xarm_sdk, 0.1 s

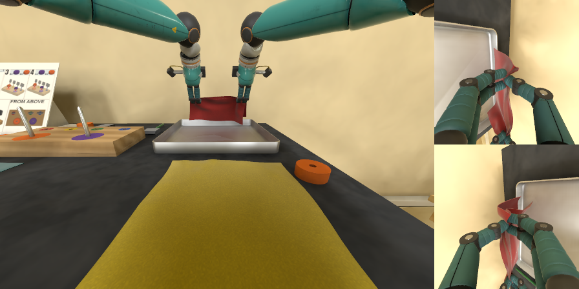R 804 -94 130, 67 1 -74, -74 -1 -67, 0, tips 0 -5 142, 12 7 144, -12 6 145. L 802 83 129, 67 1 -74, 74 -2 67, 0, tips 0 5 142, 12 -8 145, -12 -7 145. Base. Head 0 20. Camera 192 0 153, 94 0 -34, 0 -100 0
right.set_servo_cartesian([803.8, -94.5, 130.1, -137.6, 0.2, -89.4])
right.set_gripper_position(0)
right.move_thumb(0.0, -5.0, 141.7)
right.move_index(11.5, 6.7, 144.5)
right.move_middle(-11.5, 6.2, 145.2)
left.set_servo_cartesian([802.1, 82.6, 128.8, 137.8, -1.4, 89.6])
left.set_gripper_position(0)
left.move_thumb(0.0, 4.9, 142.3)
left.move_index(11.5, -7.7, 144.6)
left.move_middle(-11.5, -7.3, 144.6)
base.move(0.0, 0.0, 0.0)
head.move(0.0, 20.1)

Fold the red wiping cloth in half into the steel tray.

right.set_servo_cartesian([803.7, -94.5, 129.9, -137.6, 0.2, -89.4])
right.move_thumb(0.0, 16.1, 128.2)
right.move_index(11.5, -12.5, 134.6)
right.move_middle(-11.5, -13.2, 134.8)
left.set_servo_cartesian([801.6, 83.0, 128.5, 137.8, -1.4, 89.7])
left.move_thumb(0.0, -16.9, 128.4)
left.move_index(11.5, 11.3, 135.5)
left.move_middle(-11.5, 10.9, 135.4)
base.move(-0.1, 0.0, 0.0)
